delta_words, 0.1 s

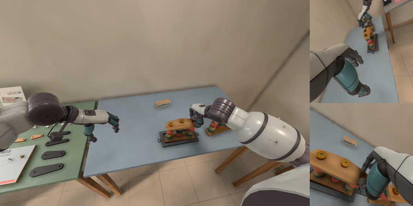R 231 587 444, -1 100 0, -9 0 100, 9, tips 20 38 132, 27 77 136, 9 56 78. L -233 499 310, 0 100 0, -81 0 -59, 79, tips 22 -8 153, 34 -107 155, 9 -108 155. Camera 1528, 0 70 72, 100 0 0

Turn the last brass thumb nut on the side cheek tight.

R right 2 down 1 cw 1 close 9t499500500i500499500m500500500 L right 0t500500500i500500500m500500500
